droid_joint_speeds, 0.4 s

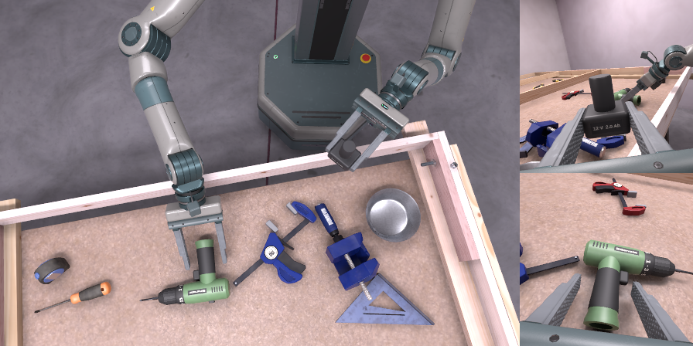R joints 55 47 -58 80 -131 43 22, 851 -375 38, 75 14 -64, 20 -98 1, 82. L joints 16 10 -32 127 -164 48 6, 609 -48 166, 76 -64 -8, -64 -77 0, 62. Torso joints 626. Camera 909 -225 1050, -28 -2 -96, -3 100 -1

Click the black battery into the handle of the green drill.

[0.37, -0.27, -0.10, -0.57, 0.50, 0.62, -0.39, 0.36, 0.00, 0.00, 0.00, 0.00, 0.00, 0.00, 0.00, 0.59, 0.000]
